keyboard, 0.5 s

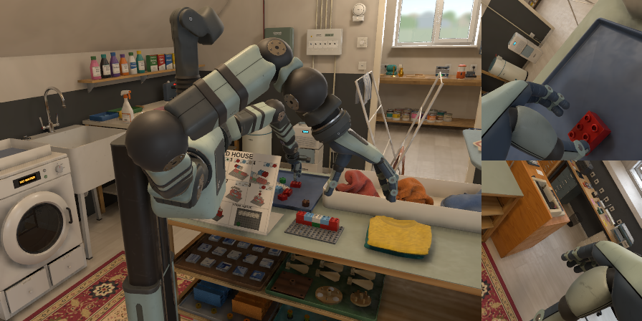R 197 259 601, 0 100 0, 99 0 -12, 81, tips 13 -10 103, 18 89 104, 3 90 105, -11 90 102. L 253 649 1695, -2 100 -1, -35 -1 -94, 44, tips 13 -10 104, 20 -67 105, 6 -67 105, -8 -33 56. Base. Camera 701, -1 31 95, 100 2 0

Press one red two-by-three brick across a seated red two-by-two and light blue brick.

L> s2
